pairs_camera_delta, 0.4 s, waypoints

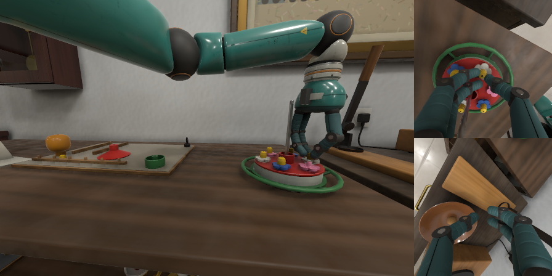R 520 -63 288, -13 84 53, -53 -51 67, 15, tips 0 -17 145, 12 16 147, -12 16 147. L 234 29 312, -1 98 18, 27 18 -95, 4, tips 0 11 146, 12 -13 147, -12 -7 145. Base. Head 31 10. Camera 147, 0 -99 -17

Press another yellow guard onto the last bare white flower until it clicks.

R: position x=+0 y=+0 z=+0 rotation rx=-0.3 ry=+0.0 rz=+0.2 grip=-1 thumb thumb_x=+0 thumb_y=+0 thumb_z=+0 index index_x=+0 index_y=+0 index_z=+0 middle middle_x=+0 middle_y=+0 middle_z=+0 | L: position x=+0 y=-1 z=+0 rotation rx=+0.0 ry=+0.0 rz=-0.1 grip=-2 thumb thumb_x=+0 thumb_y=-1 thumb_z=-1 index index_x=+0 index_y=+3 index_z=-1 middle middle_x=+0 middle_y=-1 middle_z=+1 | base forward=+0 left=+0 turn_left=+0.0 | head pan=-0.1 tilt=+0.0
